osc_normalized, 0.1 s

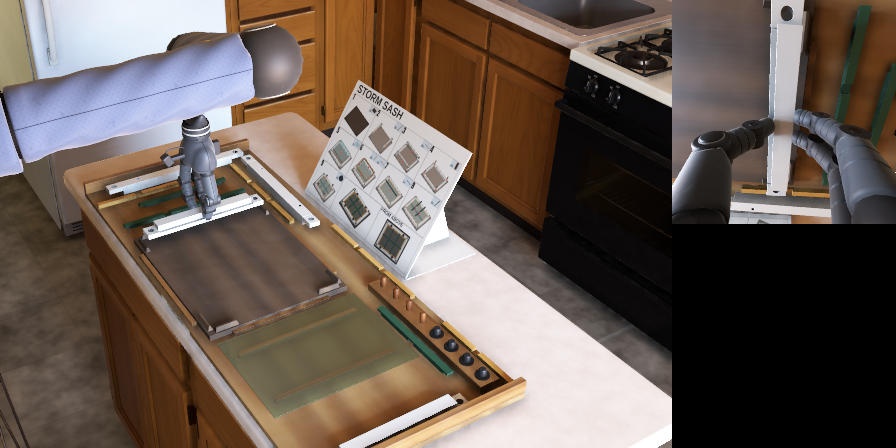R 684 68 72, 0 -1 -100, 4 100 -1, 21, tips 0 -23 176, 15 20 178, -15 20 178. Base. Camera -60 -1521 1150, 48 69 -54, 82 -57 1

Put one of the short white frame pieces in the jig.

[0.000, 0.000, 0.000, 0.000, 0.000, 0.000, 0.92, 0.000, 0.000, 0.000, 0.000, 0.000, 0.000, 0.000, 0.000, 0.000, 0.000, 0.000, 0.000]
